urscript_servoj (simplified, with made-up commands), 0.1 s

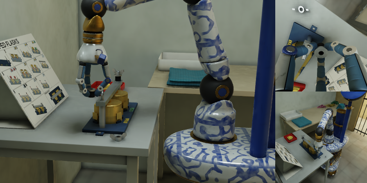R joints -15 11 11 96 -3 71 29, 453 172 138, 5 0 -100, 100 -3 5, 18, tips 0 -18 145, 14 8 145, -14 8 145. Torso joints 361. Base. Camera 222 1305 420, 8 -97 -24, -100 -8 2
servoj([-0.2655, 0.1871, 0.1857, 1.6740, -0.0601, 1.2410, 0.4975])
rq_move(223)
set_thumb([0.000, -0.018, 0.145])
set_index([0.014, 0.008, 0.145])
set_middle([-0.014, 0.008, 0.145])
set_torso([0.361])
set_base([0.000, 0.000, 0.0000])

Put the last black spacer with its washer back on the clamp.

servoj([-0.2303, 0.1133, 0.1702, 1.6555, -0.0351, 1.3406, 0.4393])
rq_move(250)
set_thumb([0.000, -0.015, 0.144])
set_index([0.009, 0.005, 0.143])
set_middle([-0.009, 0.005, 0.143])
set_base([0.000, 0.000, -0.0001])
